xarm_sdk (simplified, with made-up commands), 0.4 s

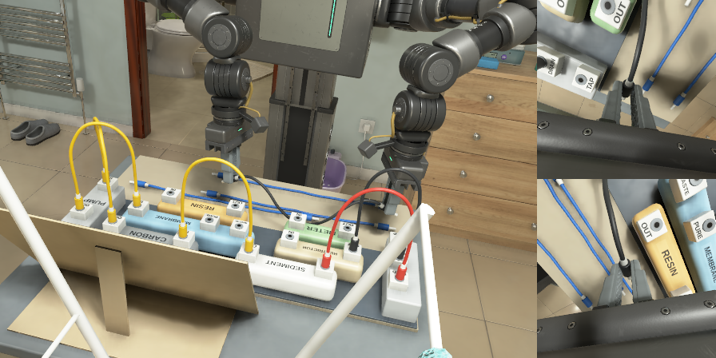R 536 -41 109, 8 11 -99, 97 -24 5, 14. L 524 291 109, 2 -4 -100, -96 -28 -1, 14. Base. Camera 1370 210 648, -83 -17 -53, -25 96 9
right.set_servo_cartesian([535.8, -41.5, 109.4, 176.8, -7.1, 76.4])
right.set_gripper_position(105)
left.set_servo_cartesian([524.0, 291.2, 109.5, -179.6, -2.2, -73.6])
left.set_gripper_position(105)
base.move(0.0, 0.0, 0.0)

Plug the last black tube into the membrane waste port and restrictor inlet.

right.set_servo_cartesian([544.9, -37.1, 139.5, 177.8, -23.7, 69.7])
right.set_gripper_position(0)
left.set_servo_cartesian([535.6, 232.2, 139.9, -179.9, -19.3, -66.1])
left.set_gripper_position(0)
